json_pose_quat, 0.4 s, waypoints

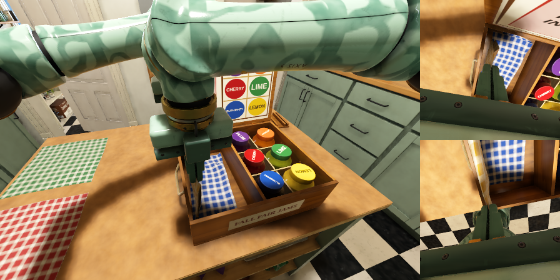R 394 27 203, 1 1 -100, 27 -96 0, 2. L 578 79 202, 1 1 -100, 28 -96 -1, 2. Base. Head 0 38. Camera 201 0 435, 79 0 -62, 0 -100 0
{"right": {"position": [0.394, 0.027, 0.203], "rotation": [0.002, -0.990, -0.138, -0.005], "gripper": 0.002}, "left": {"position": [0.578, 0.079, 0.202], "rotation": [0.003, -0.990, -0.142, -0.004], "gripper": 0.002}, "base": [0.000, 0.000, 0.000], "head": [0.001, 0.665]}

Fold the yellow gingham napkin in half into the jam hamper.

{"right": {"position": [0.395, 0.028, 0.176], "rotation": [0.003, -0.991, -0.137, -0.005], "gripper": 0.000}, "left": {"position": [0.577, 0.080, 0.174], "rotation": [0.002, -0.990, -0.141, -0.005], "gripper": 0.000}, "head": [0.004, 0.664]}
